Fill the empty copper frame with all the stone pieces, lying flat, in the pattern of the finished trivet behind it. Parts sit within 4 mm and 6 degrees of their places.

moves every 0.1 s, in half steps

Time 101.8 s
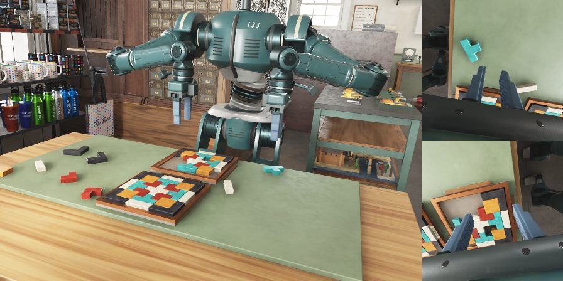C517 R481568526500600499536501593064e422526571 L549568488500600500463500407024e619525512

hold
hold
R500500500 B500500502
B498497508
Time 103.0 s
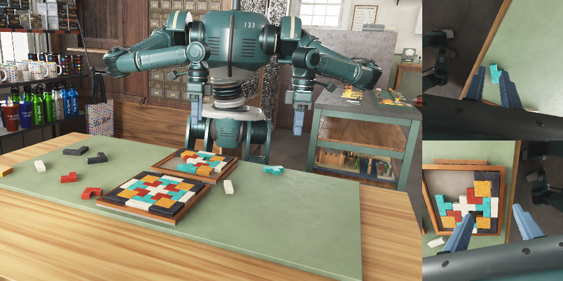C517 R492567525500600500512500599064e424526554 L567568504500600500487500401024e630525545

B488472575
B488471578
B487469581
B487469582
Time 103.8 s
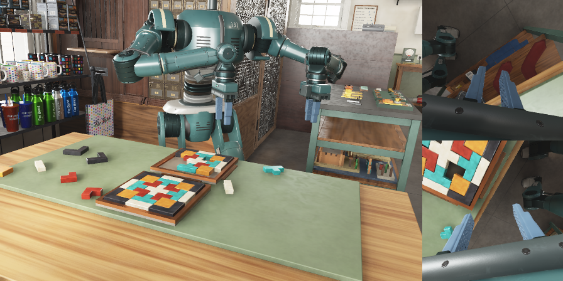C517 R513567531500600500465500594064e439526526 L589568548500600500534500406024e626525612

B488473573
B489474568
B490476563
B491479556
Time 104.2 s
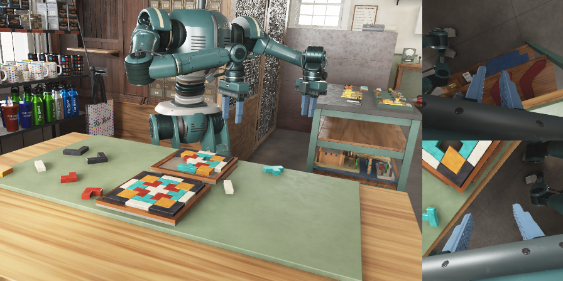C517 R522567537500600500444500583064e450526516 L592568571500600500554500416024e615525639

B492482549
B493485540
B494488532
B496492523
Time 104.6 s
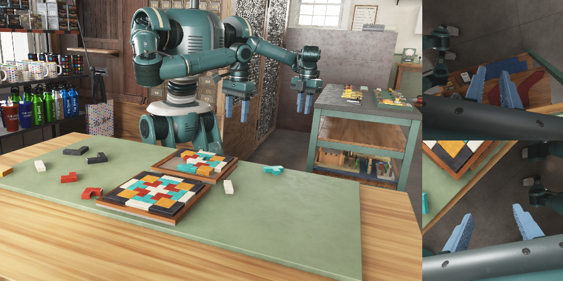C517 R525567541500600500435500576064e457526511 L591568582500600500564500423024e605525654

B498495514
hold
hold
hold
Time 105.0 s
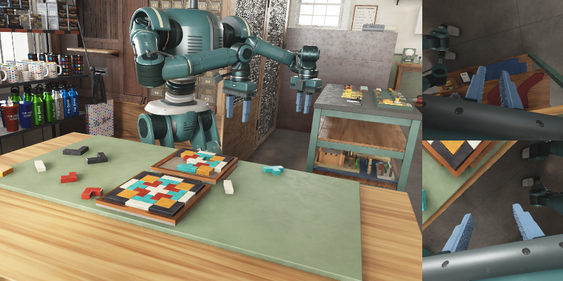C517 R526567542501600500434500575064e458526510 L591568584500600500565500424024e603525657

hold
R478504486500510500466
R453508469500522500500
R423514452500536500500
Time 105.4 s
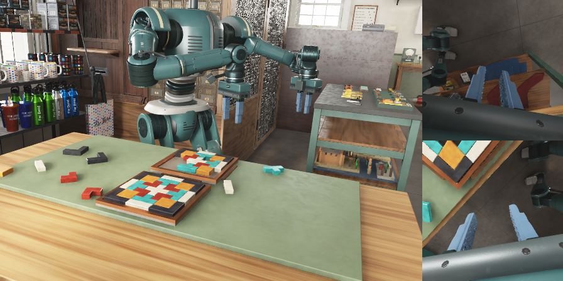C517 R519568537501600500443501582049e453526509 L592568584500600500565500424024e603525657

R403518440500546500500
R394518434500550500500
R392518432500550502500
R392518432500550502500
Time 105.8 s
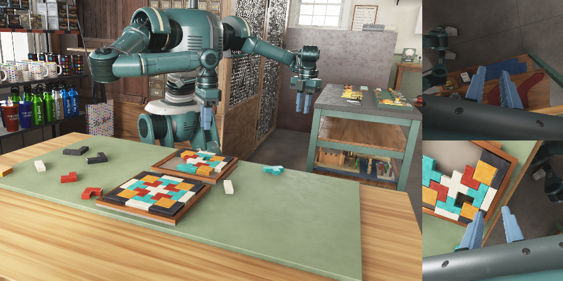C517 R497573523500600500476501597030e426524509 L591568584500600500565500424024e603525657

R394520432500550502500
R394518432500550500500
R392518432500550500500
R392518432500550500500
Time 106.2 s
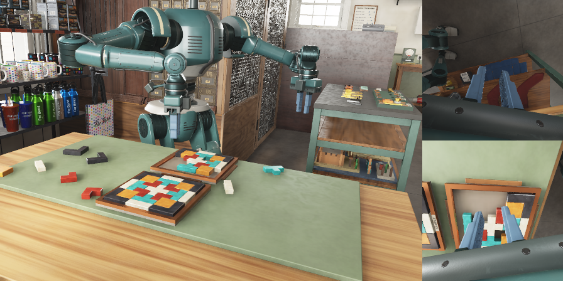C517 R473577509500600500513500599030e401516517 L591568584500600500565500424024e603525657

R394518432500550502500
R396518432500550502500
R396518434500550500500
R394518434500550500500
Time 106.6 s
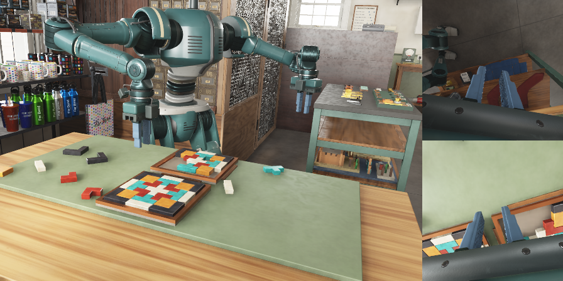C517 R454580497500600500545500589030e387505526 L591568584500600500565500424024e603525657

R392518432500550500500
R394518432500548500500
R394518432500548500500
R394516432500550500500
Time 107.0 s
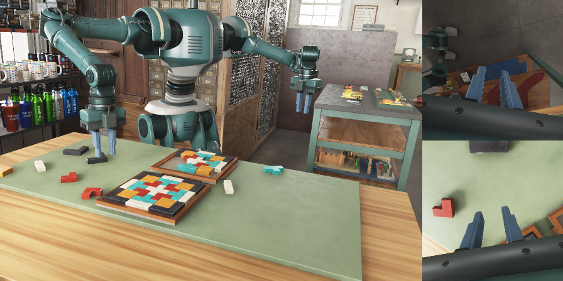C517 R428585481500600500577499564030e382498532 L591568584500600500565500424024e603525657

R396514434500550502500
R416514448500540502500
R440514463500528500500
R469510480498514500500
